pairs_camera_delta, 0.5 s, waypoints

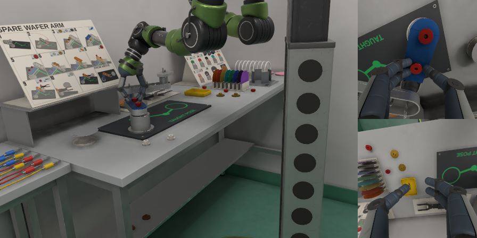R 144 -316 1554, 6 95 30, -59 27 -76, 32, tips 0 -25 145, 12 24 147, -12 24 147. L -169 -80 1257, 6 95 31, -87 20 -44, 21, tips 0 19 145, 12 -19 147, -12 -19 146. Base. Camera 403, -6 -95 -30

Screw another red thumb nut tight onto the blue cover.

R: position x=+0 y=+0 z=+0 rotation rx=+0.1 ry=+0.0 rz=+0.0 grip=-1 thumb thumb_x=+0 thumb_y=+1 thumb_z=+0 index index_x=+0 index_y=+0 index_z=+0 middle middle_x=+0 middle_y=+0 middle_z=+0 | L: position x=+0 y=+0 z=-1 rotation rx=-2.8 ry=-36.5 rz=-11.2 grip=-1 thumb thumb_x=+0 thumb_y=-1 thumb_z=+0 index index_x=+0 index_y=+0 index_z=+0 middle middle_x=+0 middle_y=+0 middle_z=+0
